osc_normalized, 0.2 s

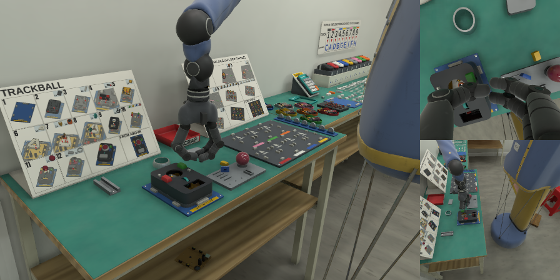R 577 -43 62, 0 0 -100, -65 -76 0, 0, tips 0 -11 157, 15 8 159, -15 9 159. Camera 166 733 483, 40 -83 -38, -90 -44 3

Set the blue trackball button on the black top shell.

[-0.047, -0.074, -0.023, 0.002, 0.002, -0.459, 0.77, 0.000, -0.023, -0.003, 0.000, 0.022, 0.001, 0.000, 0.025, 0.001]
